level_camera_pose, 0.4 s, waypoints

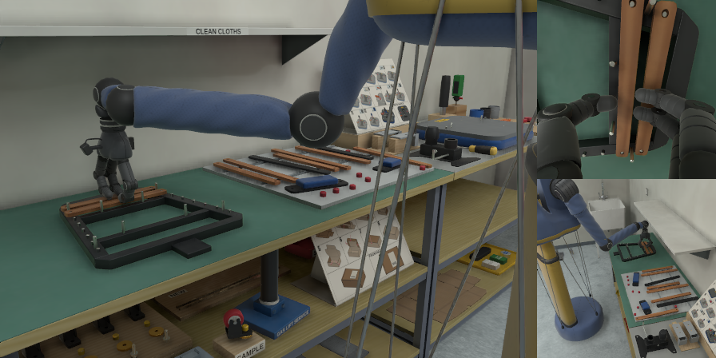R -378 405 1197, -1 100 0, -68 -1 73, 24, tips 0 -25 159, 15 22 160, -15 22 160. Base. Camera 1199, 0 28 96, 100 0 0
R406601549499600500432499573024t500500500i500500500m500500500 B500500500

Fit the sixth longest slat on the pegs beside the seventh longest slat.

R411591553499600500428499569025i500501501
